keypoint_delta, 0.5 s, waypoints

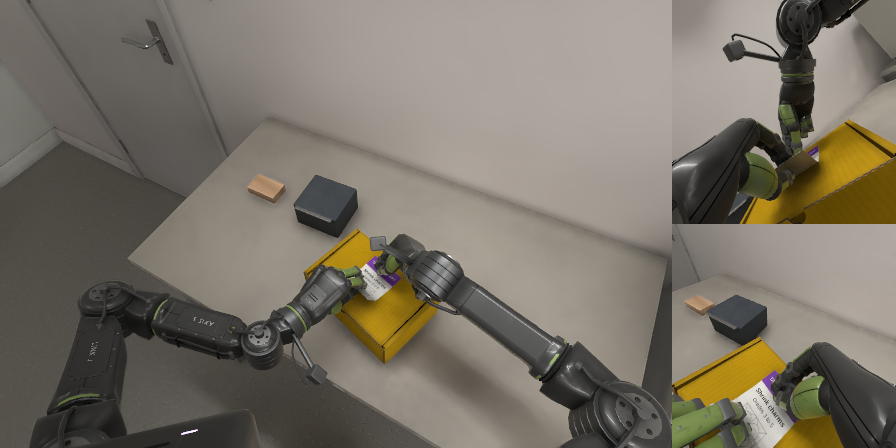R 27 773 456, -50 86 8, 29 8 95, 0, tips 15 41 124, 24 50 125, 6 48 124, -10 41 60, -22 41 55. L -26 761 408, 49 71 51, -52 71 -47, 2, tips 14 -38 123, 23 -55 125, 7 -55 125, -10 -43 55, -22 -42 51. Base. Camera 874, -7 80 60, 100 9 0

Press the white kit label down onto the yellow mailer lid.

R500504500500500499500500499t500504499i499498499m500500501r500500500l500500500 L479488496462541457506504498t500520501i501480501m500480500r500502507l501503507 B500500500
